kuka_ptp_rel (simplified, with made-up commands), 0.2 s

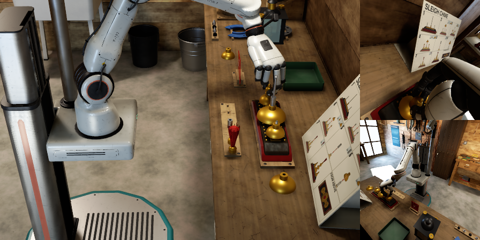R joints -19 22 92 -63 78 79, 669 76 126, 1 1 -100, 43 -90 0, 16, tips 21 47 176, 34 84 178, 9 85 178, -15 61 80, -31 60 72. Torso joints 440. Base. Camera 326 -1452 1040, 1 82 -57, 100 -2 -1

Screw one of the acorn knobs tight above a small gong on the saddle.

PTP_REL {A1 -0.12, A2 6.94, A3 -10.40, A4 -2.81, A5 17.33, A6 4.91}
GRIP(1.9)
